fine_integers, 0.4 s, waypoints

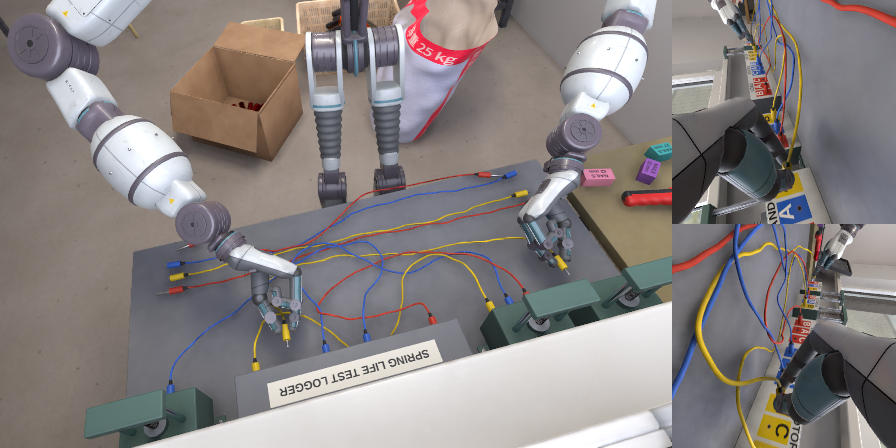R 665 -208 67, 86 10 -49, -11 99 1, 0, tips 20 44 153, 25 72 155, 9 56 79. L 566 363 65, 84 25 -49, -29 96 -1, 0, tips 21 -45 152, 24 -73 154, 9 -56 79. Camera 966 -82 828, -57 -1 -82, 6 100 -6
66486,-20768,6729,-1109,20850,785,0,2042,4379,15306,2477,7156,15543,896,5564,7886,56616,36274,6529,-3118,20660,1665,0,2088,-4461,15214,2409,-7309,15420,877,-5579,7854

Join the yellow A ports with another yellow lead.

69174,-19077,5294,-1722,21000,1122,0,2442,5678,14956,2627,5856,15092,895,5566,7877,59401,36811,5402,-1961,20865,1001,0,2209,-5574,14887,2565,-6202,15065,875,-5532,7903
